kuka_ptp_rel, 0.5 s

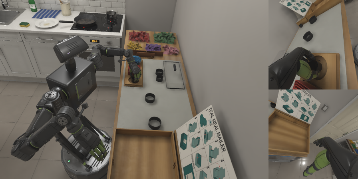R joints 92 72 -48 106 -98 101 -150, 433 -373 309, 0 0 -100, 100 0 0, 96, tips 15 -12 123, 21 106 124, 4 106 125, -13 107 122, -28 104 102. L joints 119 129 -112 124 95 -68 -34, 257 449 50, 2 1 -100, -88 48 -2, 38, tips 16 -18 125, 21 -71 126, 4 -71 126, -12 -65 122, -27 -67 109. Torso joints 411. Base. Camera 770 -729 1140, -28 67 -69, 90 43 5

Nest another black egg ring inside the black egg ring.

R: PTP_REL {A1 -0.13, A2 0.11, A3 -0.02, A4 0.11, A5 0.00, A6 -0.15, A7 0.02}
L: PTP_REL {A1 0.15, A2 -2.57, A3 8.15, A4 0.15, A5 4.44, A6 -6.73, A7 4.02}
L: GRIP(75.0)
L: SET_thumb({thumb_x -0.2, thumb_y 16.6, thumb_z 0.1})
L: SET_index({index_x -0.1, index_y -19.1, index_z 0.1})
L: SET_middle({middle_x -0.1, middle_y -19.1, middle_z 0.1})
L: SET_ring({ring_x -0.1, ring_y -25.1, ring_z -0.6})
L: SET_little({little_x 0.0, little_y -21.9, little_z -1.0})
SET_torso({t1 0.8})
